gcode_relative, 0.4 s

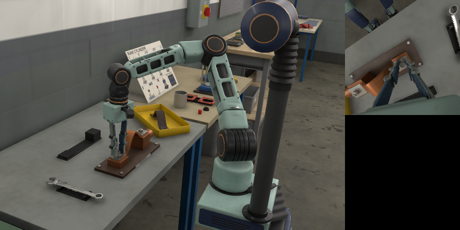R 447 29 74, 0 0 -100, 31 95 0, 25. Base. Camera -135 1114 704, 31 -88 -37, -93 -36 7

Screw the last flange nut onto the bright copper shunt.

G91 G1 X0.0 Y0.0 Z-0.2 A0.0 B0.0 C0.2 S9.4
